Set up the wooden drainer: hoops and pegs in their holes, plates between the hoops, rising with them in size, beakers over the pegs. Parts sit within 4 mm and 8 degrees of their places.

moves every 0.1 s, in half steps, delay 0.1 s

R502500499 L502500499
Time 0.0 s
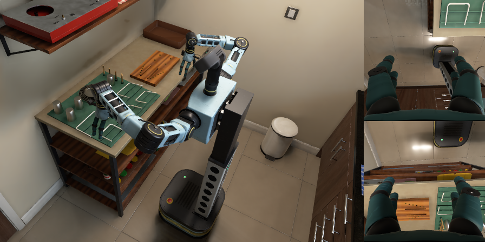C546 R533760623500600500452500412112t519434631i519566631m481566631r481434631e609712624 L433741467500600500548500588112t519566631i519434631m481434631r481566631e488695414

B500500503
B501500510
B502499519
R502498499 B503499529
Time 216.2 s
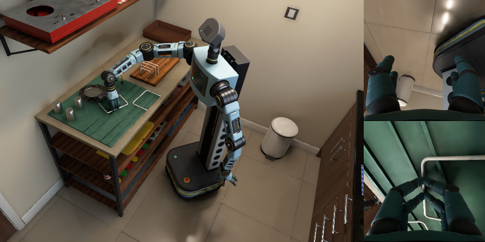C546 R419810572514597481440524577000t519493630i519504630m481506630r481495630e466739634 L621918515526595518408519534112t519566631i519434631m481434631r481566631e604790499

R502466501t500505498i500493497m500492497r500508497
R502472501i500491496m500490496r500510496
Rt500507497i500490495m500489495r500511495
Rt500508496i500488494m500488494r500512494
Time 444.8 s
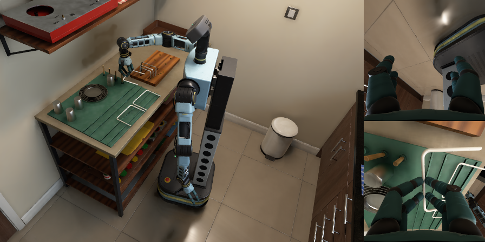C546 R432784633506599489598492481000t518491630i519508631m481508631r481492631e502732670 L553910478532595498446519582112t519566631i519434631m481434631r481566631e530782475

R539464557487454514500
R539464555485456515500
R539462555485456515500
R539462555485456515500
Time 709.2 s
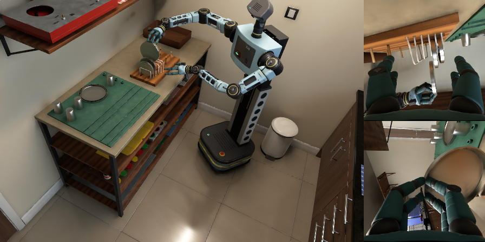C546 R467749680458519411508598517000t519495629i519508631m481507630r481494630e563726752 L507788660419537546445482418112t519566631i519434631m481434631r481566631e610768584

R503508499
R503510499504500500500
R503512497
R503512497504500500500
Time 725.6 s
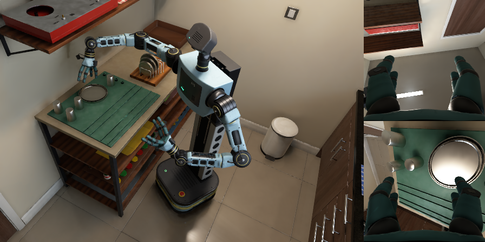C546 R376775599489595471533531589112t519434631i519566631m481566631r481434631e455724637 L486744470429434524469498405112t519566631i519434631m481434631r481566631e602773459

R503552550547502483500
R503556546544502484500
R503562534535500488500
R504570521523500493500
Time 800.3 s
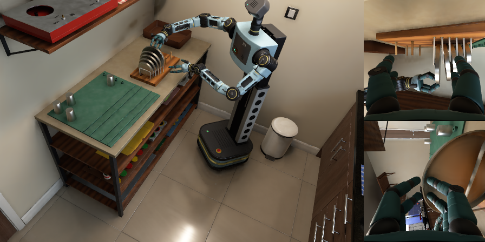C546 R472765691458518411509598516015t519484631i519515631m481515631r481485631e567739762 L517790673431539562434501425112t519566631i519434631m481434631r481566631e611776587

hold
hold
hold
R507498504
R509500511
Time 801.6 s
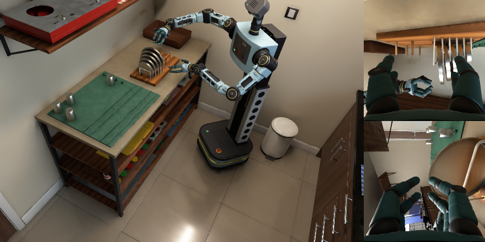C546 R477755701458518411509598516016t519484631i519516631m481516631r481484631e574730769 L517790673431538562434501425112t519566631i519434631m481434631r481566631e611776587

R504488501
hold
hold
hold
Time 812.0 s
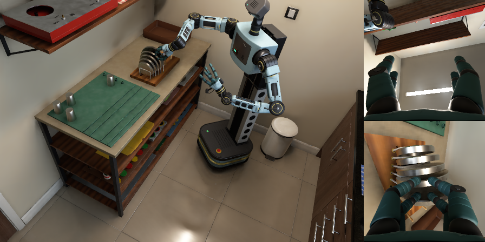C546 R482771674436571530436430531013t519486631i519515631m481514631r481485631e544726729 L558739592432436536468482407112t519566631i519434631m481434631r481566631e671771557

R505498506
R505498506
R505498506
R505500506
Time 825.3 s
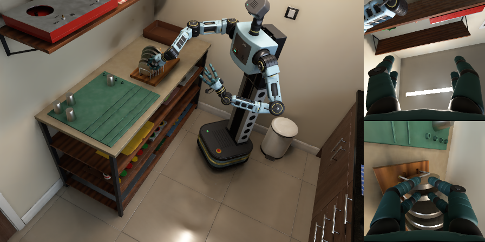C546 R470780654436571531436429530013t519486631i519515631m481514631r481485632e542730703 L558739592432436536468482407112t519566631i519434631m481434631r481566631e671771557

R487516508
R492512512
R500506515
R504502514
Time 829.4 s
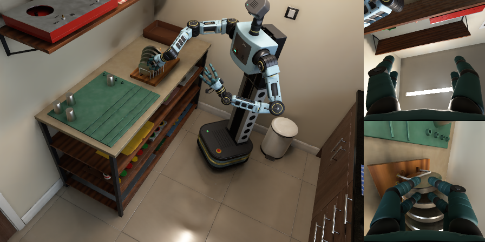C546 R470783659436570530436429530013t519486631i519515631m481514631r481485631e542731708 L559739592432436536468482407112t519566631i519434631m481434631r481566631e671771557

R489502457
R488504452
R486506458
R485510468
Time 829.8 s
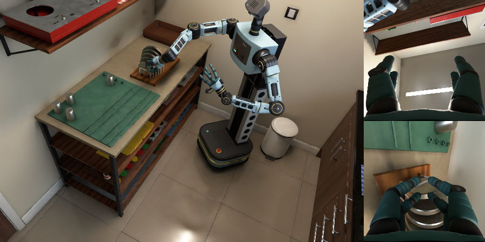C546 R467784651436571530436430531013t519486631i519515631m481514631r481485631e543732698 L558739592432436536468482407112t519566631i519434631m481434631r481566631e671771557

R483514486
R484516499
R488514511
R496508513
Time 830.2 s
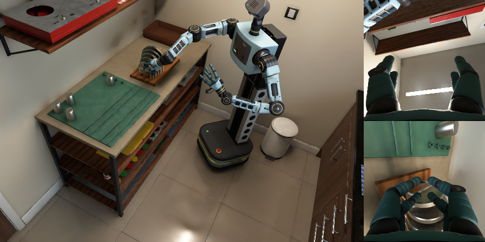C546 R464787649436571530436430531013t519486631i519515631m481514631r481485631e544733694 L559739592432436536468482407112t519566631i519434631m481434631r481566631e671771557

R503504516
R507500517
R509498518
R507498517
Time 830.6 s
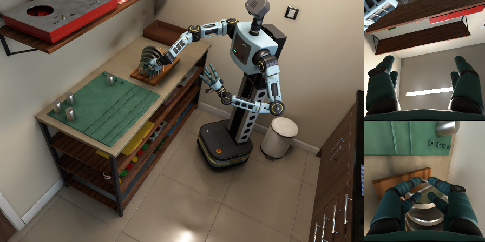C546 R465787652436571530436429531013t519486631i519515631m481514631r481485631e543733697 L559739592432436536468482407112t519566631i519434631m481434631r481566631e671771557

R508498515
R506498514
R505498510
R505498510
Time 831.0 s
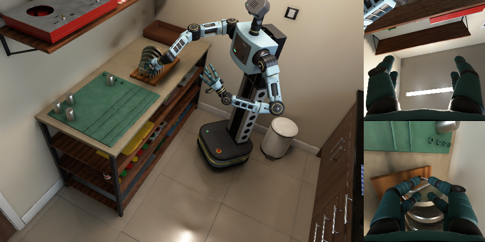C546 R465787654436571530436429531013t519486631i519515631m481514631r481485631e543733700 L559739592432436536468482407112t519566631i519434631m481434631r481566631e671771557

hold
R504500508
R504500508
R504500508
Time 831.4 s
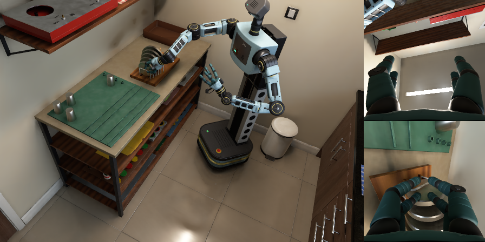C546 R466787654436571530436429531013t519486631i519515631m481514631r481485631e542733701 L559739592432436536468482407112t519566631i519434631m481434631r481566631e671771557

R504498508
R504498508
R504498508
R505498506
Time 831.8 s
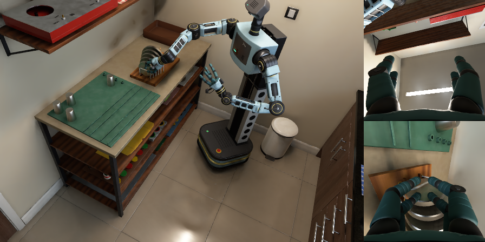C546 R466787655436571530436429531013t519486631i519515631m481514631r481485631e542733702 L559739592432436536468482407112t519566631i519434631m481434631r481566631e671771557

hold
R503498503
hold
R502500501
R501500498
hold
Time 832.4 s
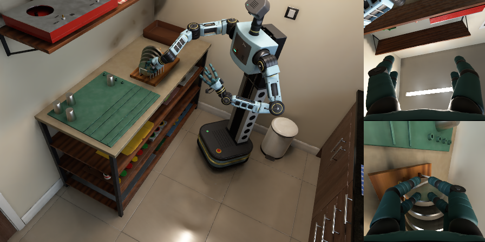C546 R466787656436571530436430531013t519486631i519515631m481514631r481485631e542733702 L559739592432436536468482407112t519566631i519434631m481434631r481566631e671771557

R501498498
R501498498
R501498498
R501498498
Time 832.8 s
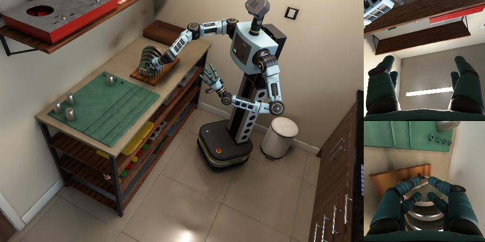C546 R466787655436571530436430531013t519486631i519515631m481514631r481485631e542733701 L558739592432436536468482407112t519566631i519434631m481434631r481566631e671771557

hold
R501498498
hold
R501498498
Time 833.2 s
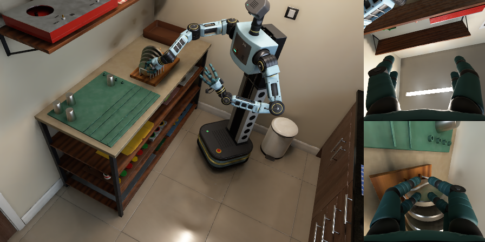C546 R466787654436571530436430531013t519486631i519515631m481514631r481485631e542733701 L558739592432436536468482407112t519566631i519434631m481434631r481566631e671771557

R501498498
R499500497
hold
hold
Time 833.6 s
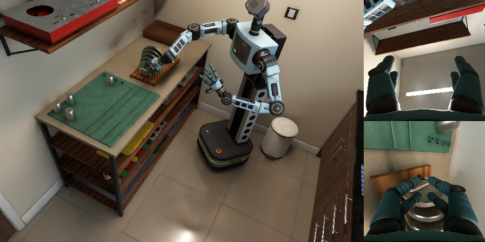C546 R466787654436571530436430531013t519486631i519515631m481514631r481485631e543733700 L559739592432436536468482407112t519566631i519434631m481434631r481566631e671771557

R501498503
hold
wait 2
R500498494t500494500i500505500m500506500r500495500 L474508523502504488500
R500496487t500491500i500508500m500509500r500492500 L448520546503510478500
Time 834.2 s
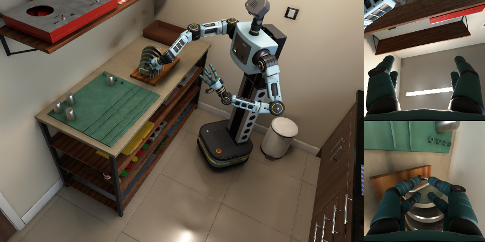C546 R465787653436571530436429531015t519484631i519516631m481515631r481484631e543733699 L558739593431437536467482407112t519566631i519434631m481434631r481566631e670772557

R508484475 L423532570505514466500
R522466465 L415542582504518461500
R545440458 L417548591501520458500
R565420455r500499500 L421554597497520457500
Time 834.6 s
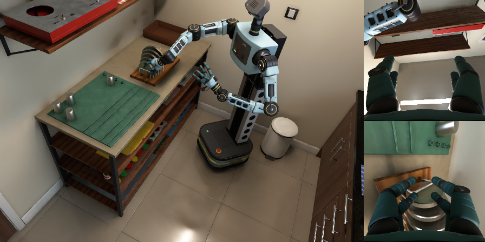C546 R468783648436571530436430531029t519477631i519522631m481523631r481478631e543731696 L544746605424450541457492410112t519566631i519434631m481434631r481566631e659776559

R571404462e496464499 L426558600493520456500
R567396473e498464508 L430562602491520455500
R547386502 L434564603489520455500
R528382532 L438568602487520456500
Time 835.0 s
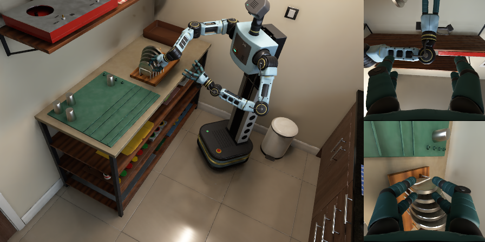C546 R478769643436571529436429531030t519477631i519523631m481523631r481477631e542725698 L533754620420468550447500415112t519566631i519434631m481434631r481566631e645776560

R514388561 L442570603484520457500
R507404584 L444572604482520459500
R502432606 L446572604480518458500
R500462624 L448574605478516457500e386464522
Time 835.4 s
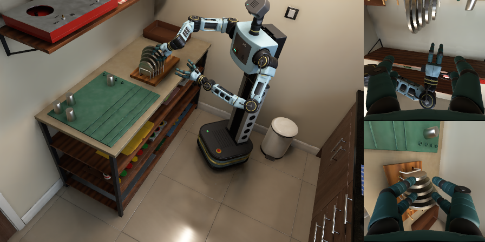C546 R480751652436571529436429531030t519477631i519523631m481523631r481477631e541718710 L523766637421491561439506421112t519566631i519434631m481434631r481566631e628773561

R501484635 L448574605475514459500e386460535
R501496641 L450572606473512460500e384454547
R503504642 L451564600472510462500e391450558
R504512633 L458554587474506464500
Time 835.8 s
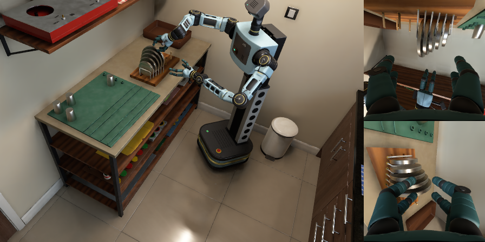C546 R480749676436571529436429531030t519477631i519523631m481523631r481477631e544718731 L514781657428519566434511425112t519566631i519434631m481434631r481566631e611767569

R504512606 L472536560481504475500
R504510575
R504506539
hold
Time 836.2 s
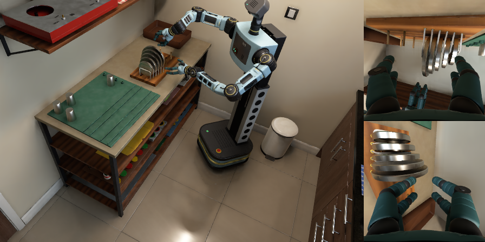C546 R480751691436571529436429531030t519477631i519523631m481523631r481477631e549719743 L510786664431532565434512425112t519566631i519434631m481434631r481566631e603763575

R503500503 L503498499498500499500
hold
hold
hold
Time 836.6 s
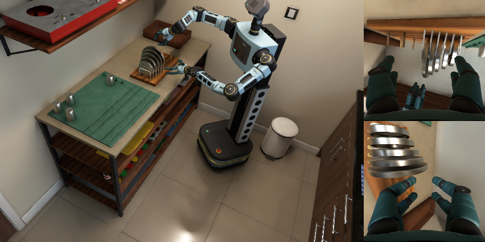C546 R480751692436571530436430531030t519477631i519523631m481523631r481477631e549719744 L510786664432533565434511425112t519566631i519434631m481434631r481566631e603762575

hold
hold
R504496495
hold
hold
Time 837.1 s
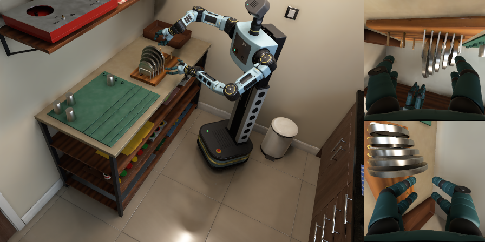C546 R480751692436571530436430531030t519477631i519523631m481523631r481477631e549719743 L510786664432533565434511425112t519566631i519434631m481434631r481566631e603762575

hold
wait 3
L495486471507496511500
L487470441512492521500
L484456411518488531500
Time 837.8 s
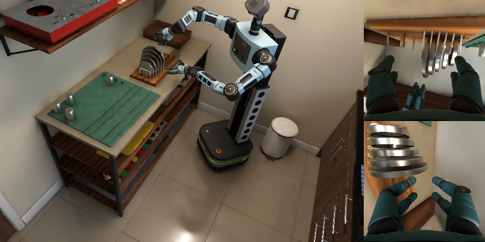C546 R480751692436571530436430531030t519477631i519523631m481523631r481477631e549719743 L509784661429528565435510425112t519566631i519434631m481434631r481566631e604763573

L487448395522486536500
L496444387523484539500
L507442385523484541500
L521440387522486543500
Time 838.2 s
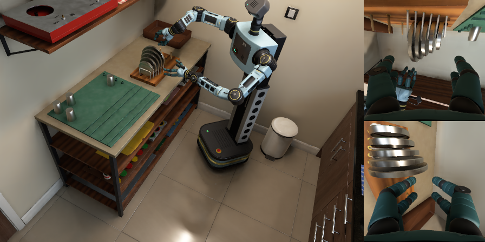C546 R480751691436571530436430531030t519477631i519523631m481523631r481477631e549719743 L506774643421505561440508421112t519566631i519434631m481434631r481566631e614768567

L533438389521486545500
L548436396523488545500
L559436401523492545500
L571436409526494544500
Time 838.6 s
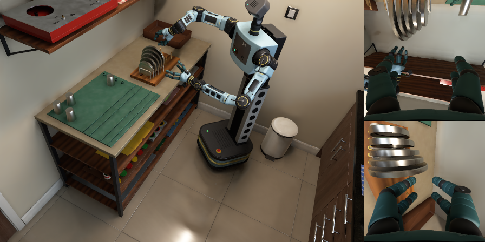C546 R480751691436571530436430531030t519477631i519523631m481523631r481477631e549719743 L511765628418482555444504418112t519566631i519434631m481434631r481566631e626772562

L579434416526496544500e567508473
L589432425528498545500
L595432432528502545500
L604434438528504545500
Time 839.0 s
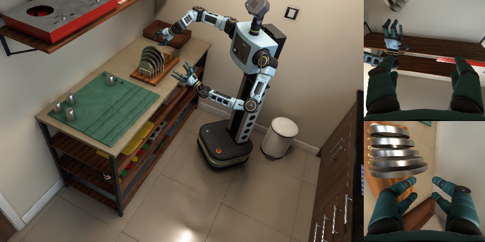C546 R480751691436571530436430531030t519477631i519523631m481523631r481477631e549719743 L524754614425456549444503417112t519566631i519434631m481434631r481566631e637773557

L608436444528506543500
L611438449529508541500
L614438452531510541500
L615442457531512541500
